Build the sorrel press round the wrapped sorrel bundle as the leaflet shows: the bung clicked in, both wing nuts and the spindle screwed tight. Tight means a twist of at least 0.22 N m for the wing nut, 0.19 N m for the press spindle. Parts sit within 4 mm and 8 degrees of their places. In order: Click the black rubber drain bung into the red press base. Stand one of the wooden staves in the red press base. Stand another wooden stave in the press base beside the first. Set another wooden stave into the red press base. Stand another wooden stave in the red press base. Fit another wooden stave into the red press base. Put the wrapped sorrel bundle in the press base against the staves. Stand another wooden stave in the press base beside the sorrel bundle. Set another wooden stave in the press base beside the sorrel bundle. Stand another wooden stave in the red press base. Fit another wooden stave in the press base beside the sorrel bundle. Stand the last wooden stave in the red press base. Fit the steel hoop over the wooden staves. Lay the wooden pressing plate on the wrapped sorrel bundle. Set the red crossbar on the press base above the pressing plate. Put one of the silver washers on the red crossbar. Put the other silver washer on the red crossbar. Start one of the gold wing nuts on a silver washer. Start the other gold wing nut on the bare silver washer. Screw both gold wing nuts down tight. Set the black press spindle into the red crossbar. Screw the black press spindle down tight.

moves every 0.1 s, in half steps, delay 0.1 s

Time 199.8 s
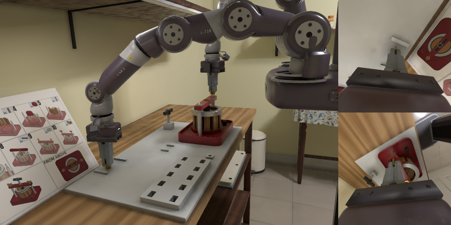C514 R546548535501600500576499435004e582433522 L449585439500600500402500519004e507490431

L524464516500482500500
L536472525500474500500
L543474529501466498500
L547474530501464498500
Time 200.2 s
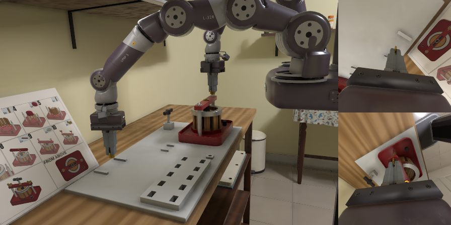C514 R546548535501600500576499435004e582433522 L454578443500600500400499506004e509479433

L546474532501464498500
L548474533501462498500
L548474533501462498500
L548476533501462498500
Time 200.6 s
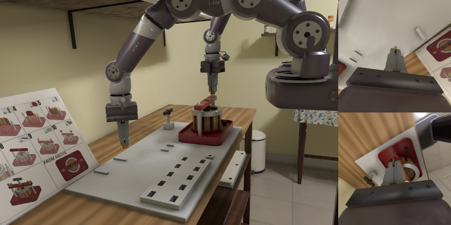C514 R546548535501600500576499435004e582433522 L464573449500600501403500478004e514469437

L546480532501462498500
L548488533499464497500
L548492533501464498500
L548486533501462498500
